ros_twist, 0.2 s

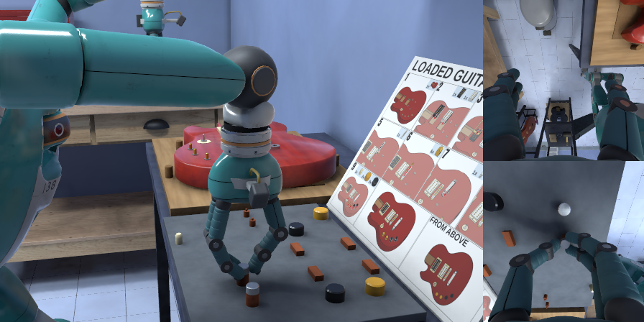R 455 -429 883, -1 0 -100, -99 -12 1, 6, tips 0 -13 145, 12 11 146, -12 10 146. L 341 417 1026, 1 0 -100, 0 -100 0, 126, tips 0 75 145, 12 -74 147, -12 -74 147. Base. Camera 366 -1059 1209, 13 95 -29, 99 -13 0

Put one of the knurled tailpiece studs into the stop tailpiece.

right_twist: {linear: {x: 0.000, y: 0.000, z: 0.014}, angular: {x: 0.00, y: 0.00, z: 0.00}}
right_gripper: {position: 0.000}
right_thumb: {thumb_x: 0.000, thumb_y: 0.007, thumb_z: -0.001}
right_index: {index_x: 0.000, index_y: -0.005, index_z: 0.000}
right_middle: {middle_x: 0.000, middle_y: 0.000, middle_z: 0.000}
left_twist: {linear: {x: 0.000, y: 0.000, z: 0.000}, angular: {x: 0.00, y: 0.00, z: 0.00}}
left_gripper: {position: 0.126}
left_thumb: {thumb_x: 0.000, thumb_y: 0.000, thumb_z: 0.000}
left_index: {index_x: 0.000, index_y: 0.000, index_z: 0.000}
left_middle: {middle_x: 0.000, middle_y: 0.000, middle_z: 0.000}
cmd_vel: {linear: {x: 0.000, y: 0.000}, angular: {z: 0.00}}
